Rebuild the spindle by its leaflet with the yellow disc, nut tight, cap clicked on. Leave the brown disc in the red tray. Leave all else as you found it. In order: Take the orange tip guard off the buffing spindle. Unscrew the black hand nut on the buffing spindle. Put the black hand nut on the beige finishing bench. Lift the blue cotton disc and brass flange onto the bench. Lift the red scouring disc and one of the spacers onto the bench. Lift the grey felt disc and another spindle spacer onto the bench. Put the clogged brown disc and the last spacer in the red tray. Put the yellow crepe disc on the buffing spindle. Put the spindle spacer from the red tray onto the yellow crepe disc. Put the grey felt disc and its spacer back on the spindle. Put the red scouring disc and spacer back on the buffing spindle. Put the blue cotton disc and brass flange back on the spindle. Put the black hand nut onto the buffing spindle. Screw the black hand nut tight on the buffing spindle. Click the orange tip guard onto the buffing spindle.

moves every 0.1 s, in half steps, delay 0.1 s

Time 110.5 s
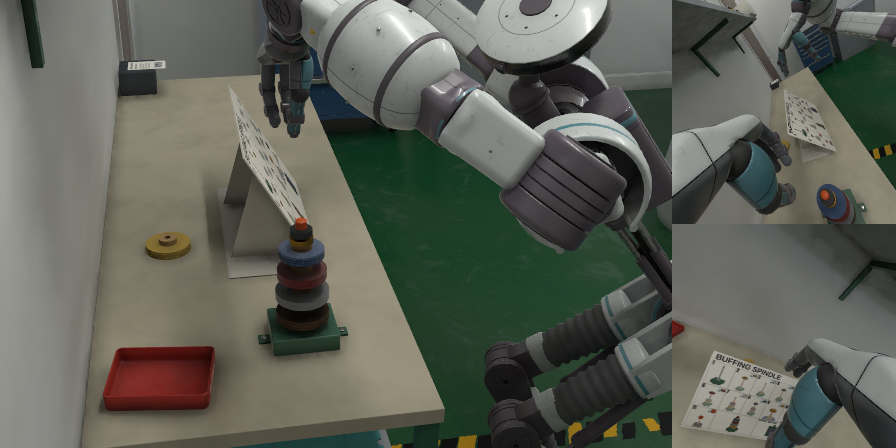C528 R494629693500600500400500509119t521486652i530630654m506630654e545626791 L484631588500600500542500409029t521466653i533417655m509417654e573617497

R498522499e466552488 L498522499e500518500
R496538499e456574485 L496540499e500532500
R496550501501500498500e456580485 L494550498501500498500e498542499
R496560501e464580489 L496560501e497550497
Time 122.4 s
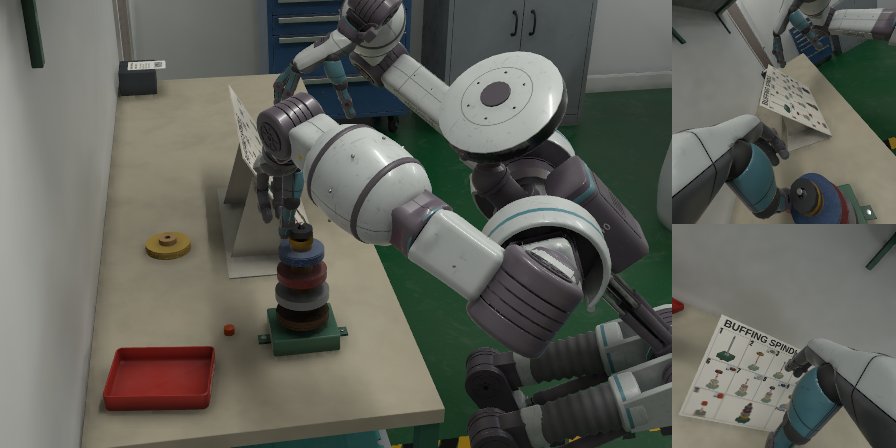C528 R494666694500600500400500509119t521486652i530630654m506630654e531669790 L481682596500600500542500409047t513471652i534403654m509403654e566657497

L555498512t509511501
L543498540t512505501
L513500556t510499500
L485502558t507494500
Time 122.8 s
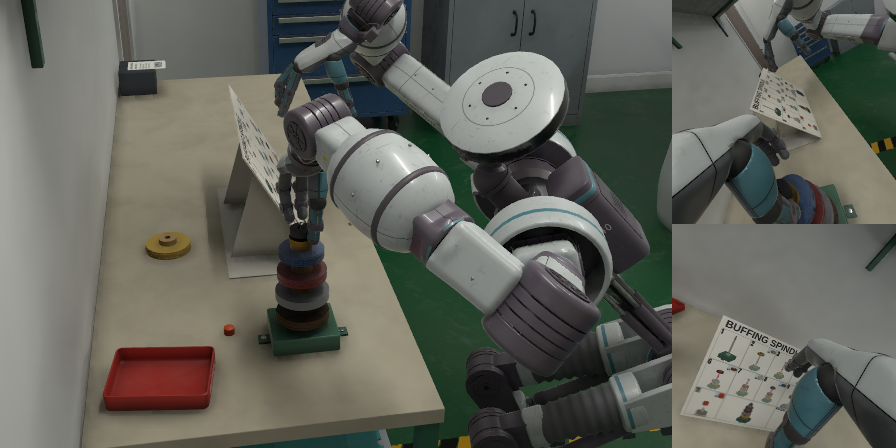C528 R494666693500600500400500509119t521486652i530630654m506630654e531669790 L491682599500600500542500409065t521489653i534403654m509403654e570661494

L459502540t502492500
L447500518t498491500
L446500484t494492500
L458502459t491497500
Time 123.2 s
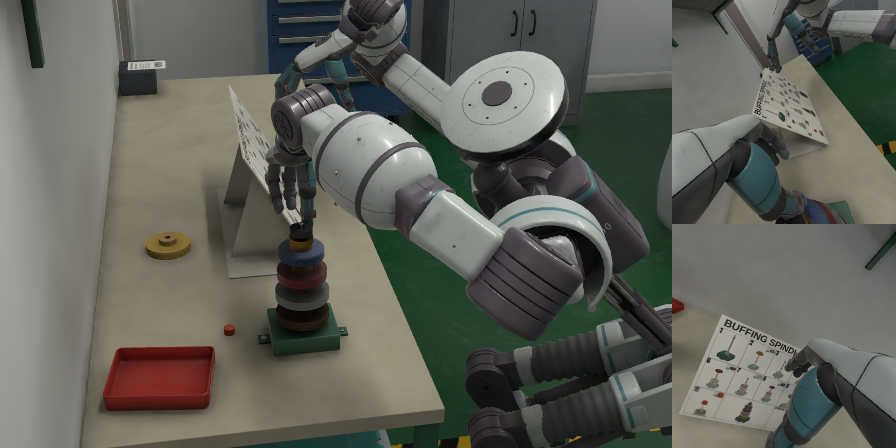C528 R494666694499600500400499509119t521486652i530630654m506630654e531669790 L483681607500600499543499410055t532478653i534403654m509403654e565653500

L483504439t488503500
L510506436t489511500
L541506452t493518501
L559504476t500520502
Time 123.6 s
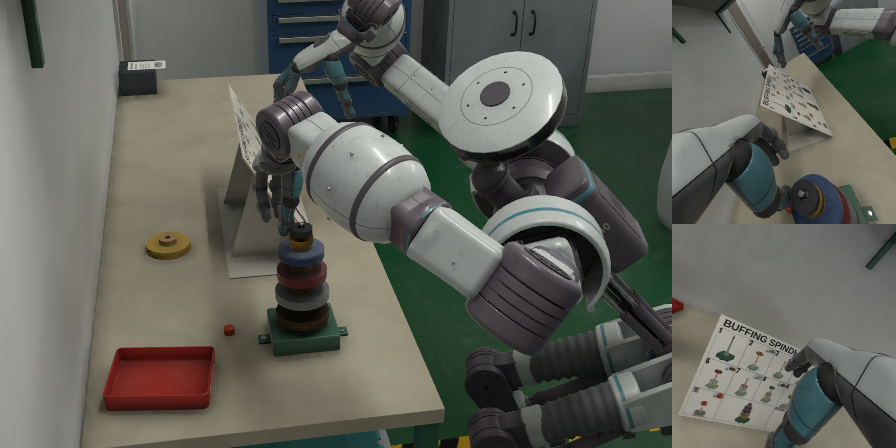C528 R494666694500600500400500509119t521486652i530630654m506630654e531669790 L480681596500600500543500409046t515470651i534403654m509403654e566657497

L557500511t506514502
L541498539t508506501
L511500555t507501501
L484502556t505497500
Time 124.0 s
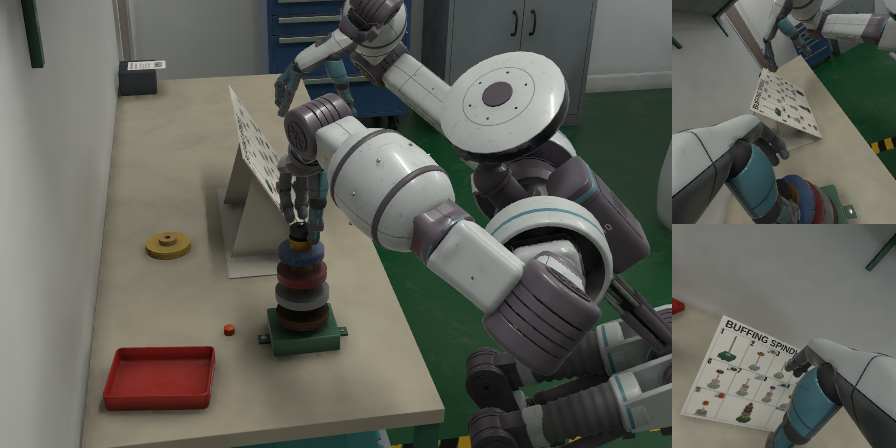C528 R494666693499600500400499509119t521486652i530630654m506630654e531669790 L490681599500600500542500409067t519491653i534403654m509403654e570661494

L459502540t502492500
L445502517t498488500
L446502484t494490500
L456502458t490495500
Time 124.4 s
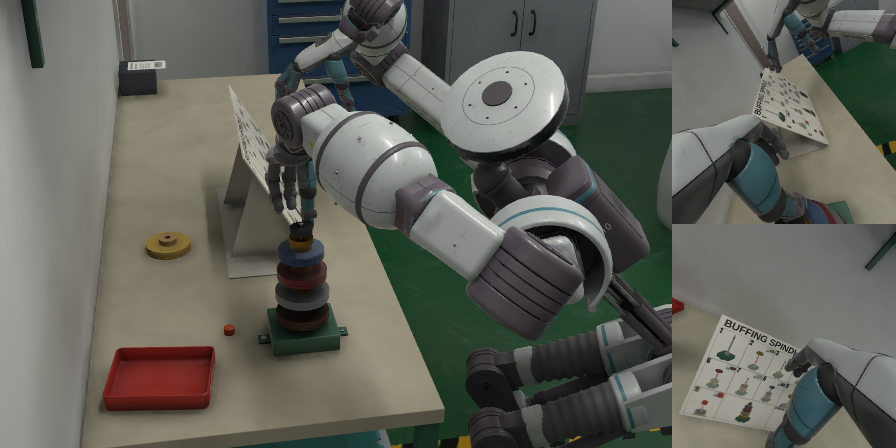C528 R494666694499600500400499509119t521486652i530630654m506630654e531669790 L483681607500600499543499410057t531480653i534403654m509403654e565652500

L483504439t488501499
L511506434t489509500
L541506452t494515501
L557502477t501516502
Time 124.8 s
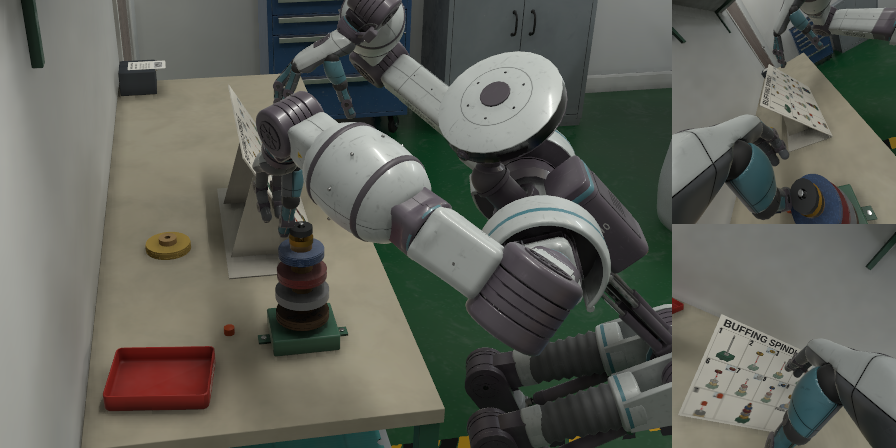C528 R494666694500600500400500509119t521486652i530630654m506630654e531669790 L481682596500600500543500409048t514472652i534403654m509403654e566657497

L557498512t506511501
L541500539t509505501
L511502555t508500500
L484502556t506496500
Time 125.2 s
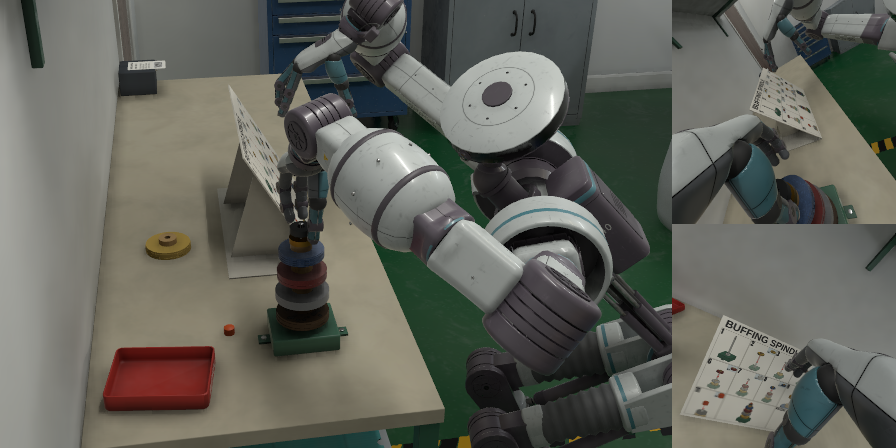C528 R494666693500600500400500509119t521486652i530630654m506630654e531669790 L490682599500600500542500409067t519490653i534403654m509403654e570661494

L459500540t503491500
L445500517t498488500
L446502484t494490500
L459504457t490495500
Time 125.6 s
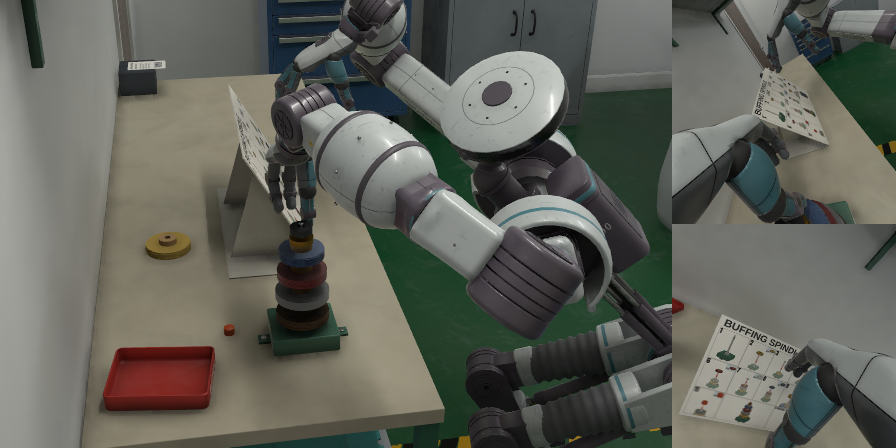C528 R494666694499600500400499509119t521486652i530630654m506630654e531669790 L483681607500600499543499410056t530479653i534403654m509403654e565652500

L483504439t489501500
L510506436t490509501
L539506451t495516502
L557504477t502517502
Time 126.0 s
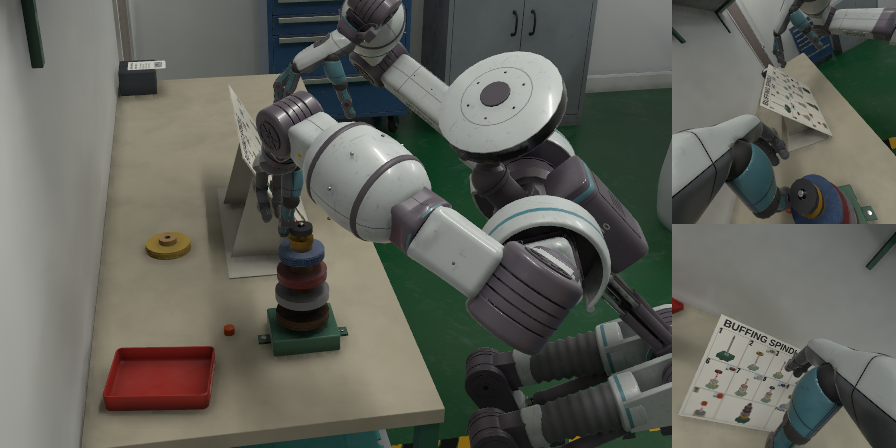C528 R494666694500600500400500509119t521486652i530630654m506630654e531669790 L481682596500600500542499409047t514471652i534403654m509403654e566656497

L557500511t507512501
L543498540t510506501
L513498556t508500500
L484500556t506496500
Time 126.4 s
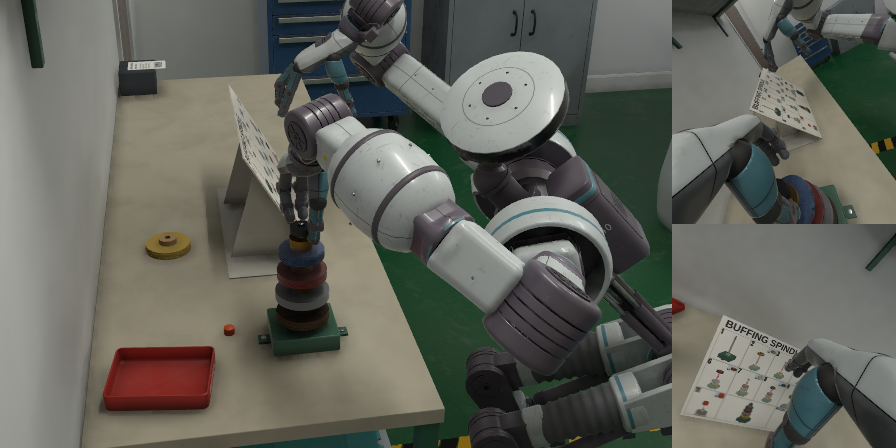C528 R494666693500600500400500509119t521486652i530630654m506630654e531669790 L491682599500600500542500409066t520490654i534403654m509403654e570661494

L460502538t502493500
L446502515t498490500
L446502484t494492499
L456502458t490496499
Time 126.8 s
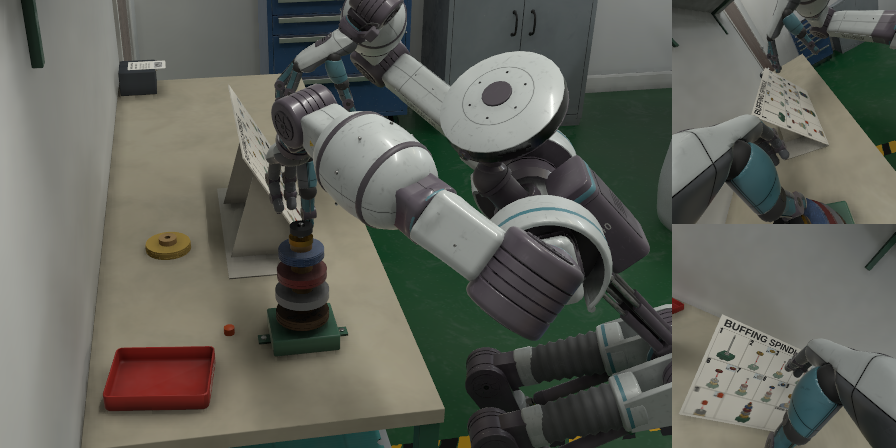C528 R494666694499600500400499509119t521486652i530630654m506630654e531669790 L483681607500600499543499410056t531479653i534403654m509403654e565652500

L483504439t488502500
L511506434t489511501
L540506449t494517502
L557504471t502519502
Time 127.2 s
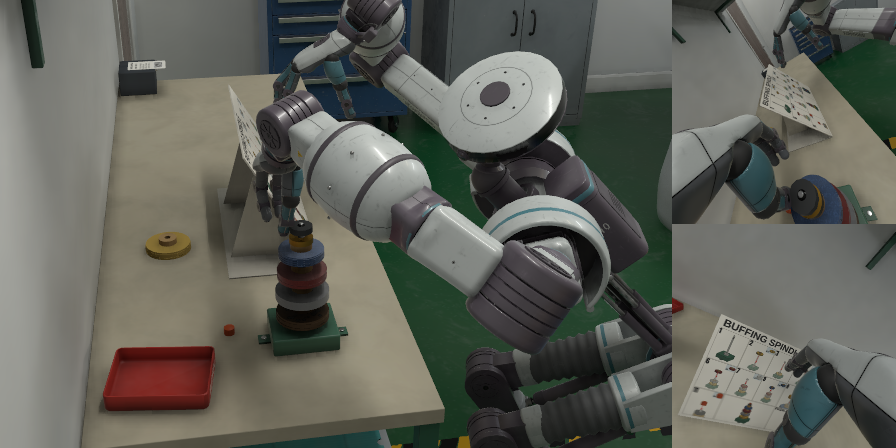C528 R494666694500600500400500509119t521486652i530630654m506630654e531669790 L481681597500600499542499409047t513471652i534403654m509403654e566656497

L550500479t507512501
L530498477t508506501
L510492480t505498500
L501486490t503495500
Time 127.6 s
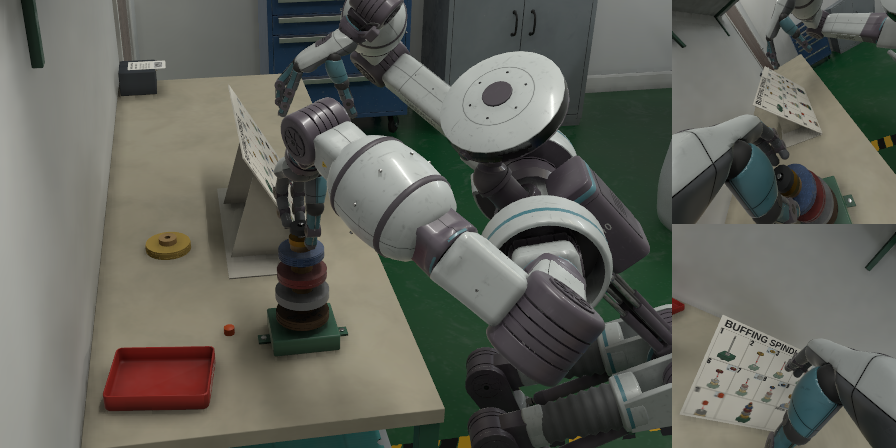C528 R494666694499600500400499509119t521486652i530630654m506630654e531669790 L489681592500600500542500409063t519487653i534403654m509403654e572664492

L499486498t501494500
hold
L500498500
hold
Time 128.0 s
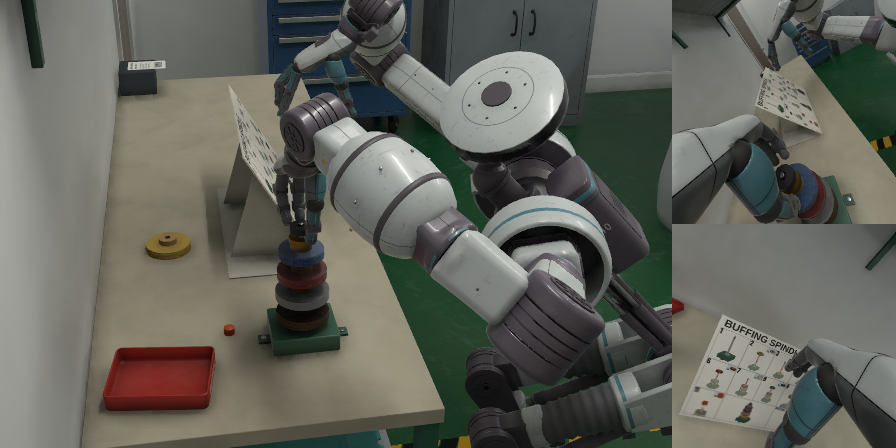C528 R494666694500600500400500509119t521486652i530630654m506630654e531669790 L489679591500600500542500409057t521481653i534403654m509403654e572664492

hold
Lt500497500i500503500m500503500
Lt500496500i500504500m500505500
Lt500496500i500504500
Lt500496500i500504500m500505500
Lt500496500i500504500m500504500
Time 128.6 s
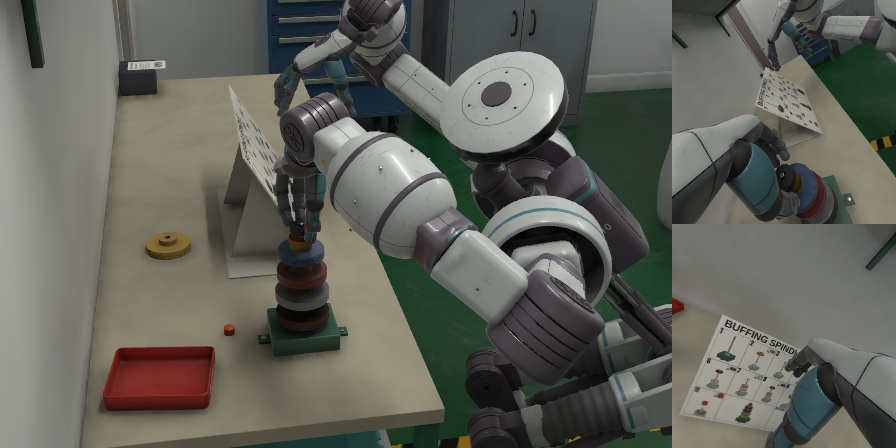C528 R494666693500600500400500509119t521486652i530630654m506630654e531669790 L489679591500600500542500409050t521477653i534407654m509407654e572664492

Lt500496500i500504500m500504500
Lt500496500i500504500m500504500
Lt500496500i500504500m500504500
Lt500496500i500503500m500504500
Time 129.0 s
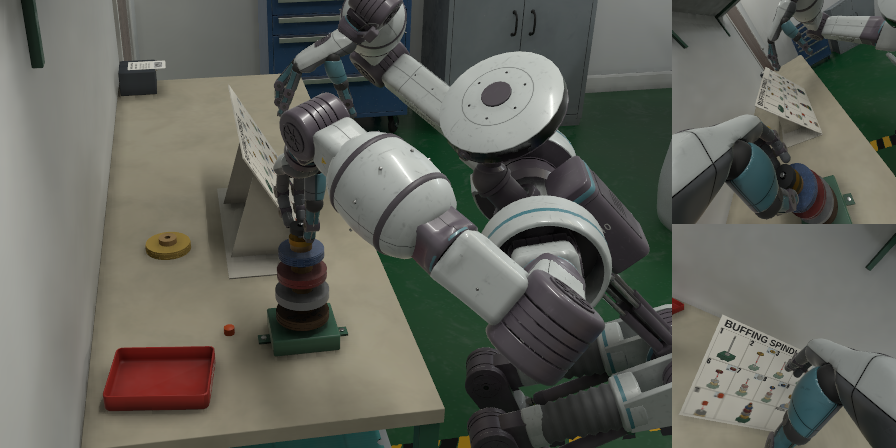C528 R494666693500600500400500509119t521486652i530630654m506630654e531669790 L489679591500600500542500409041t522473653i533411654m509412654e572664492

Lt500496500i500503500m500504500
Lt500496500i500503500m500499500
Lt499500500i500503501
Li500503501
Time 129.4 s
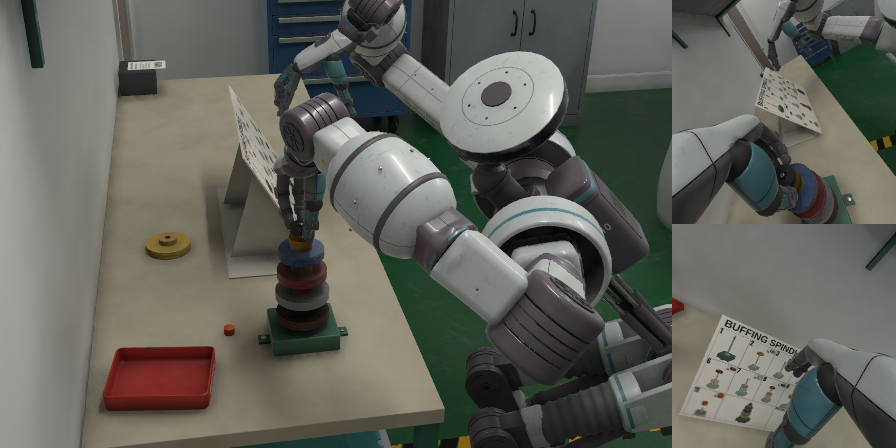C528 R494666693500600500400500509119t521486652i530630654m506630654e531669790 L489679591500600500542500409034t522470654i533415654m509415655e572664492

Lt500496499i500500499m500503500
Lt501488498i499503499m500506499
Lt501485497i499504498m500507498
Lt501487497
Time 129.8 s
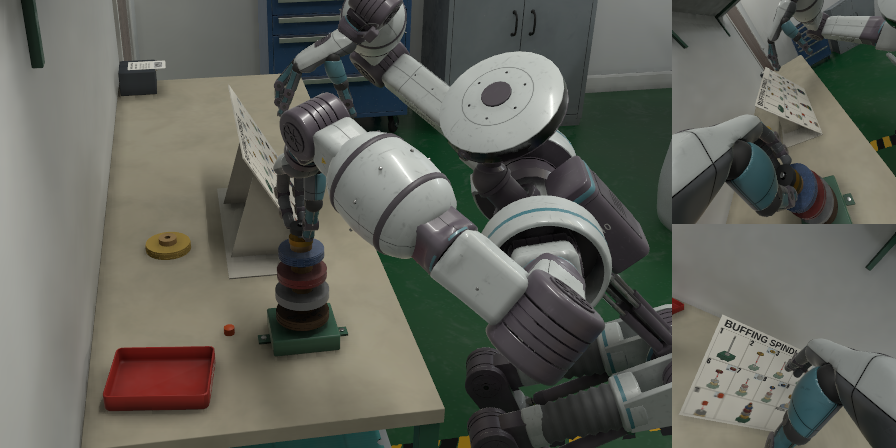C528 R494666693500600500400500509119t521486652i530630654m506630654e531669790 L489679591500600500542500409033t522469653i533416654m509415655e572664492

Lt501487497i500506499
Lm500506498
hold
Li499505499
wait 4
L499496502
L499496502500488500500
L500496500500464500500t501486497
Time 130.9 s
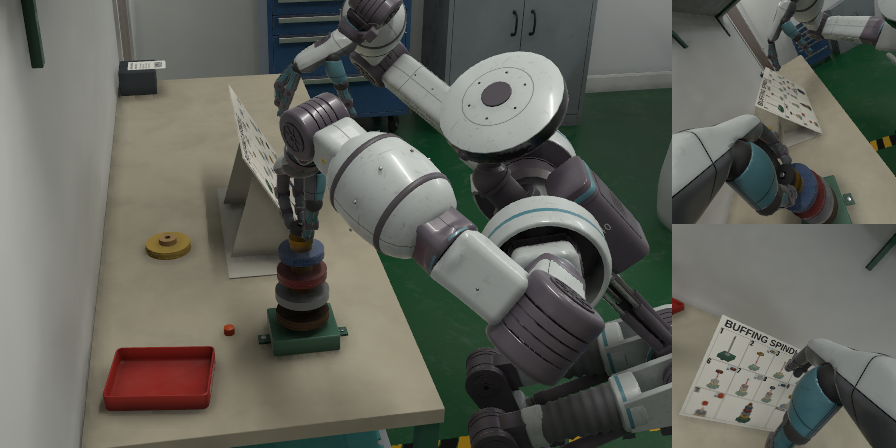C528 R494666693500600500400500509119t521486652i530630654m506630654e531669790 L489679591500600500543500410031t522468653i534417654m509415654e572664492

L502498501500438500500t501484496i499506498m499507498
L501498502499424502500t501483496i499507498m499508498e530490498
L501498502499418502500t502482496i499508498
L499498502499414502500m500508497
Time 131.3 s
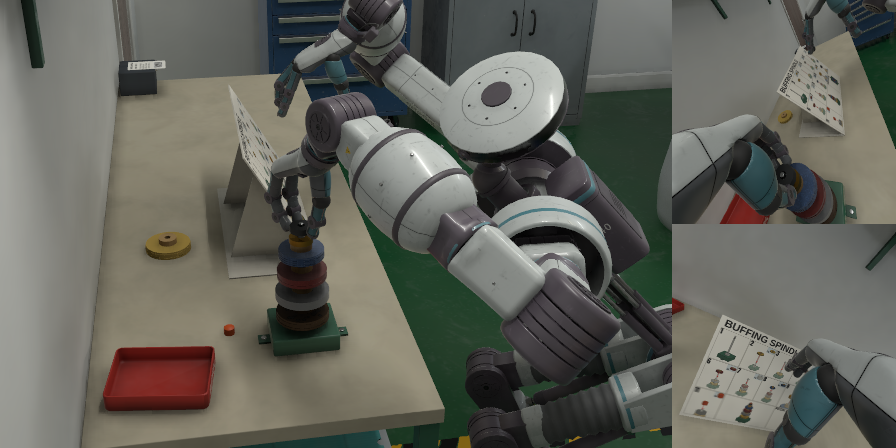C528 R494666693500600500400500509119t521486652i530630654m506630654e531669790 L489679591501600500576500436030t521467653i534417654m508416654e576663492

L500498500499418502500
L502498501498426501500
L500500500498446501500
L500500500498472501500
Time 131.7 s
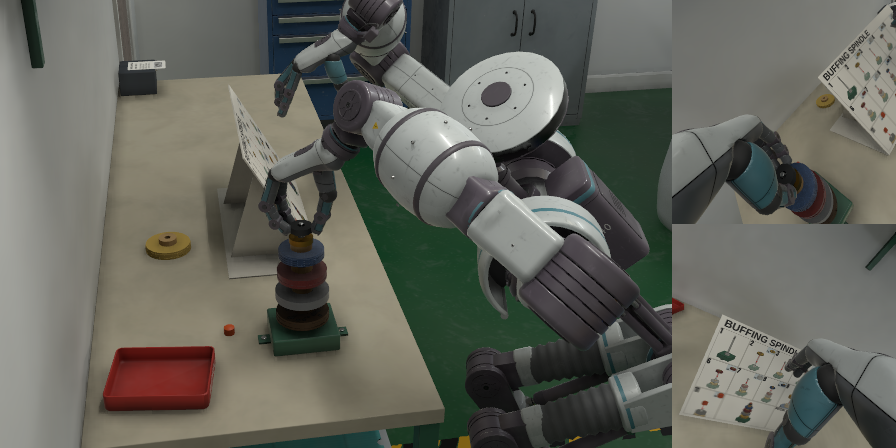C528 R494666694500600500400500509119t521486652i530630654m506630654e531669790 L489679591500600500599500484030t522467653i534417654m509416654e582653495

hold
hold
hold
L500480500
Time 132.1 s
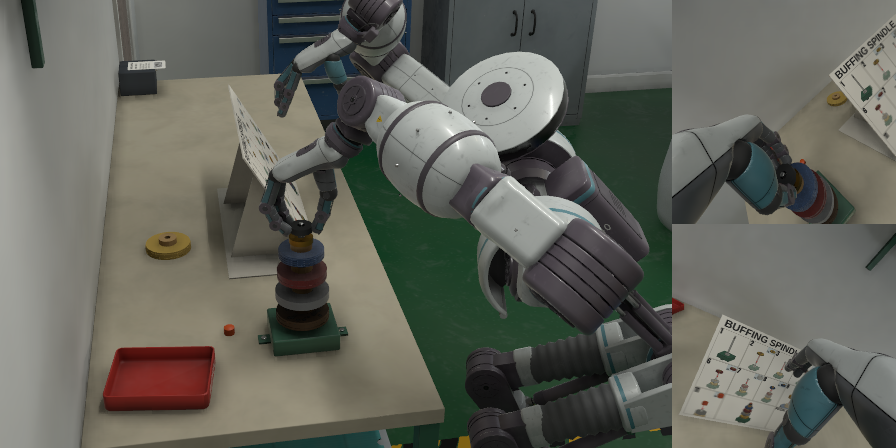C528 R494666693500600500400500509119t521486652i530630654m506630654e531669790 L489679591500600500600500491030t522467653i534417654m509416654e583648498

L498462499e498488508
L494446500500506500500e496488507
L484450499500516500500t500486496i499506499m500507498e490490507
L456472500500526500500t500494499i500503500m500504500
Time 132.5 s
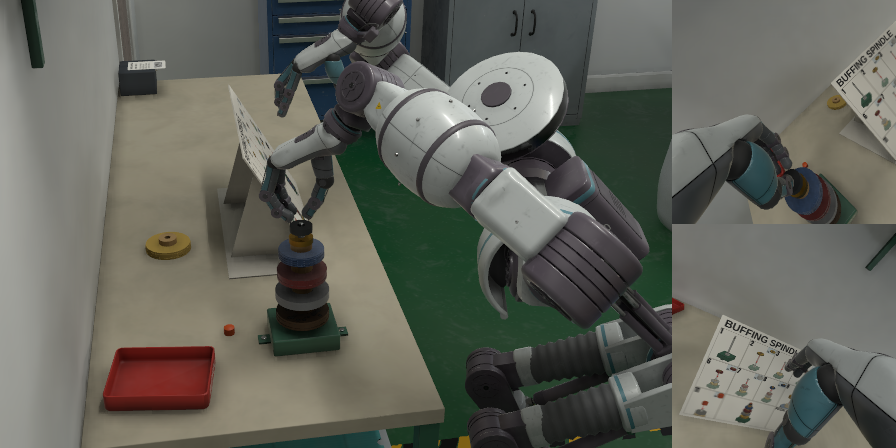C528 R494666693500600500400500509119t521486652i530630654m506630654e531669790 L489672591500600500599500488007t523451650i533424653m509423652e583646499

L430494496500532500500t498512504i501495502m501496503
L418524497501536498500t498510504i501498502m500498503
L436530498502528501500t499505503i501501501m500501502
L470520497502514501500t500497500
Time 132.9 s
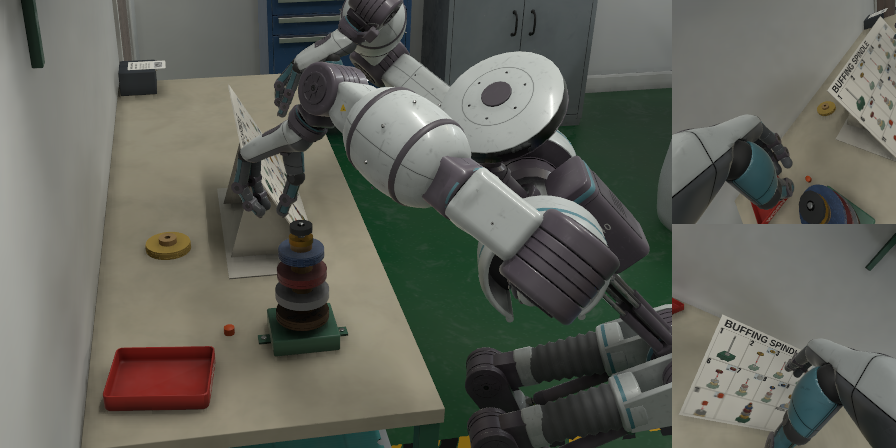C528 R494666694500600500400500509119t521486652i530630654m506630654e531669790 L475672591501600499594499467016t521458653i534422655m509422654e576646500

L496504499t500495500i500505500m500505500
Lt500496500i500504500m500505500
Li500505500m500505500
Lt500497500i500505500m500505500
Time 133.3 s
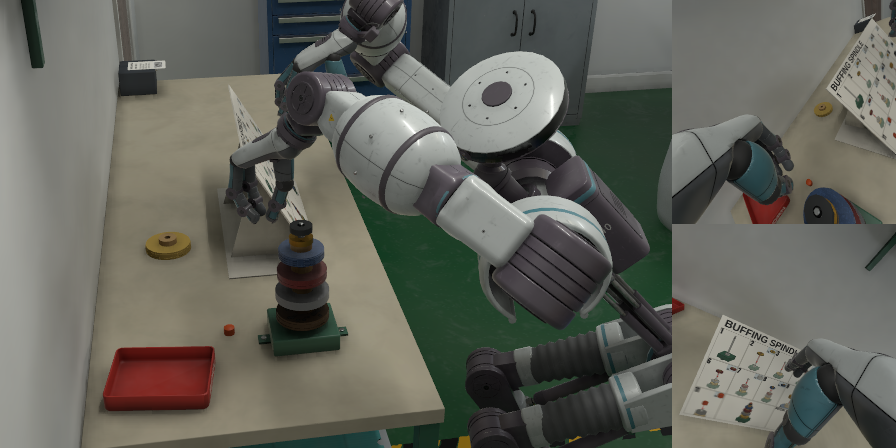C528 R494666693499600500400499509119t521486652i530630654m506630654e531669790 L474673591500600500593500464005t522453653i534428655m509428655e573648500

Lt500504500i500499500m500498500
L504498499500506500500t500508500i500494500m500494500
L508498500500514500500t500511500i500490500m500490500
L513498500500526500500t500511500i500489500m500489500
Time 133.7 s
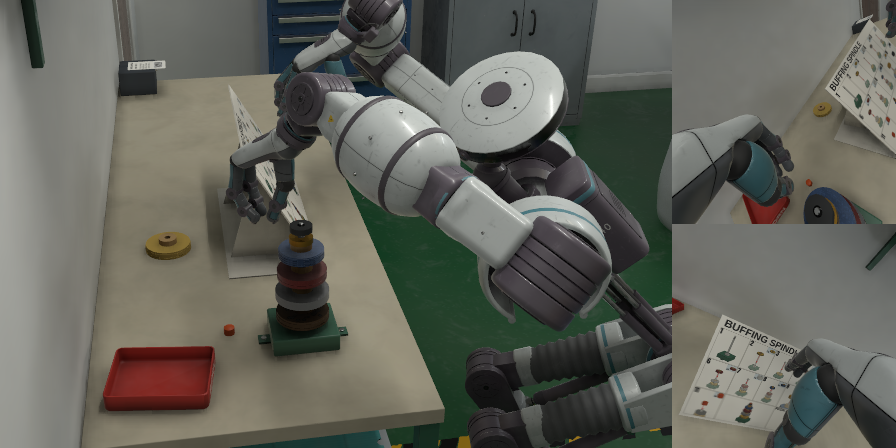C528 R494666694500600500400500509119t521486652i530630654m506630654e531669790 L474673591500600500592500461011t522458653i534427654m509426655e574648500

L516498501500534500500t500511500i500489500m500489500
L519496499500538500500t500512500i500488500m500489500
L521496500501538498500t500512500i500488500m500489500
L521496500501538498500t500511500i500490500m500490500
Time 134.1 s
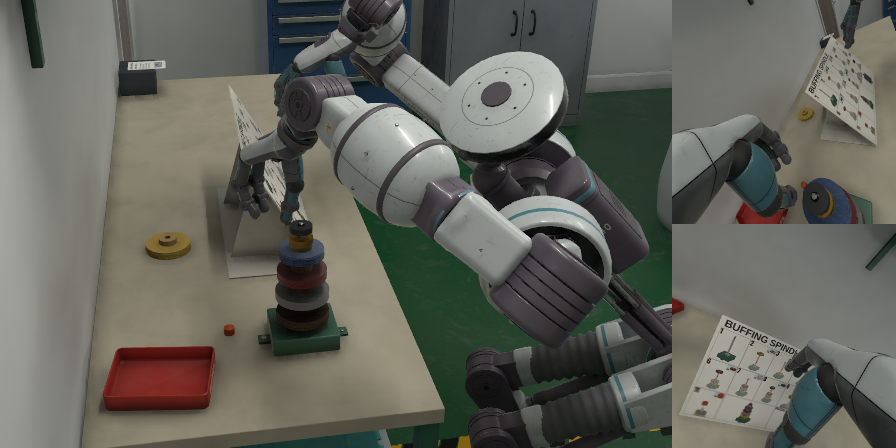C528 R494666693500600500400500509119t521486652i530630654m506630654e531669790 L477672591499600499581500441038t522471653i534412655m509412655e573653497

L520496502501540498500
L521496500501540498500
L521496500502540499500
L521498500502538499500
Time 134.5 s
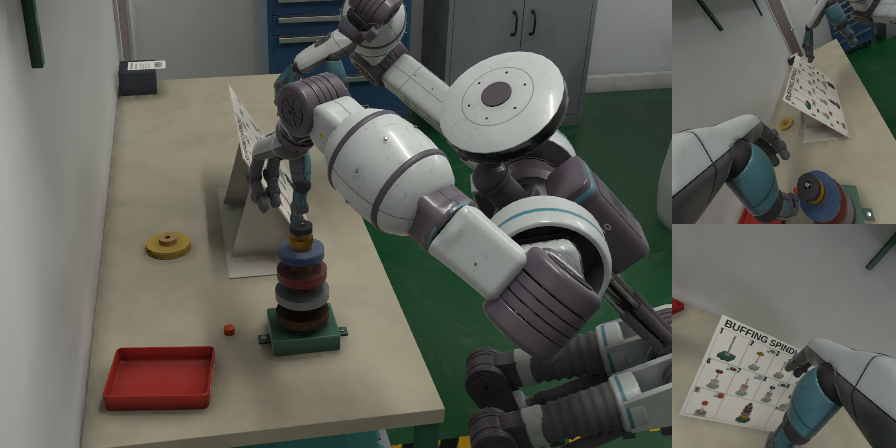C528 R494666693500600500400500509119t521486652i530630654m506630654e531669790 L482672591500600499561500421055t522480653i534404655m509404655e571657495

L521496500501538498500
L521498500498538499500
L520498502500540500500
L518504501501536498500
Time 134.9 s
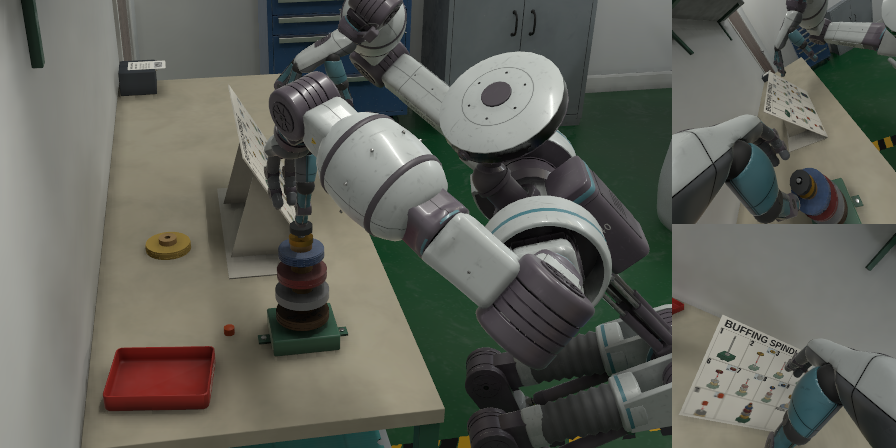C528 R494666693500600500400500509119t521486652i530630654m506630654e531669790 L486671591499600500538500407055t522480653i534404655m509404655e569660495

L515510498501532498500
L511524499499522498500
L506534500499514498500
L504536501
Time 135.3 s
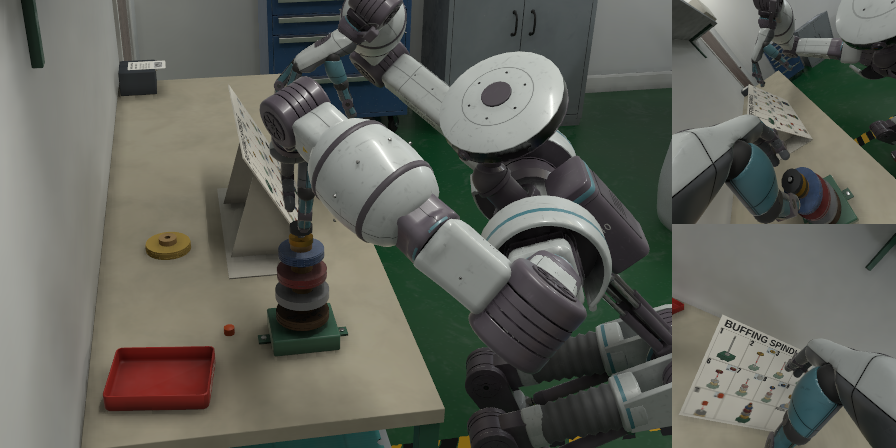C528 R494666693500600500400500509119t521486652i530630654m506630654e531669790 L489674591500600500519500402055t522480653i534404655m509404655e566661495

L500530500
L500520500
hold
hold
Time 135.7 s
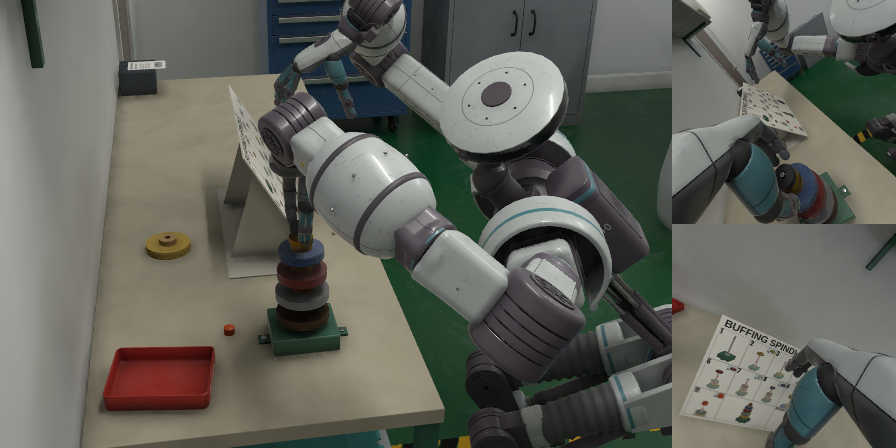C528 R494666693500600500400500509119t521486652i530630654m506630654e531669790 L489680591500600500517500401055t522480653i534404655m509404655e566664494

hold
Lt500496500i500503500m500503500
Lt500494500i500505500m500505500
Lm500505500
Lt500496500i500505500m500505500
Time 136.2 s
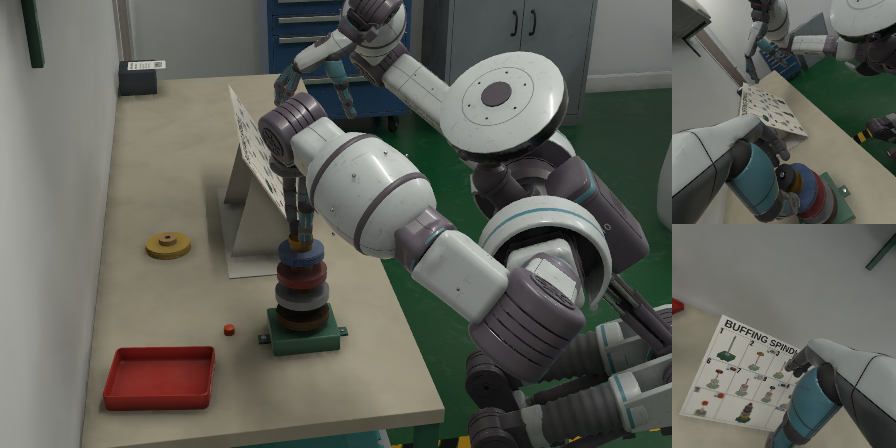C528 R494666693500600500400500509119t521486652i530630654m506630654e531669790 L489679591500600500517500402050t522477653i534407655m509407655e566664494

Lt500496500i500505500m500505500
Li500505500m500505500
Lt500497500i500505500m500505500
Lt500496500i500505500m500505500
